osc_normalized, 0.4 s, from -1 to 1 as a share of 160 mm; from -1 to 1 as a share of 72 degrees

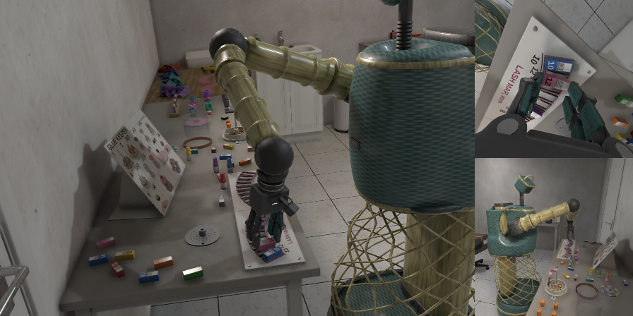R 576 253 856, 12 -18 -98, 97 23 8, 47. Base. Camera 790 1151 1449, -17 -91 -38, -97 22 -9

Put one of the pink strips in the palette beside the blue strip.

[0.002, -0.001, -0.019, 0.000, 0.000, 0.000, 0.24, 0.000, 0.000, 0.000]
